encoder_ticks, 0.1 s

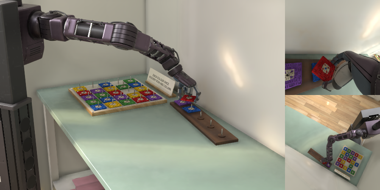R joints 94 94 -122 85 50 -62 99, 313 -637 72, 0 0 -100, 3 -100 0, 55, tips 13 5 104, 20 72 105, 6 73 105, -8 33 51, -18 33 46. Torso joints 674. Base. Camera -1325 -1217 717, 85 41 -34, 43 -90 -1
3122,3119,663,3017,2616,1341,3178,55,13,5,104,20,72,105,6,73,105,-8,33,51,-18,33,46,674,0,0,2048

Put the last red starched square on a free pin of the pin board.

3123,3156,688,3097,2579,1347,3125,40,13,12,104,20,69,105,6,69,105,-8,34,51,-18,33,45,674,0,0,2048
